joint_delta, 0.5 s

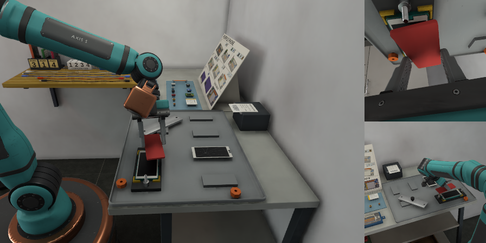R joints 0 -16 129 -39 72 105, 465 -133 83, 0 -59 -81, 100 -1 0, 50. Camera 404 -705 473, 22 85 -49, 97 -23 3

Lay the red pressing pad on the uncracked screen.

R535504506504526547496
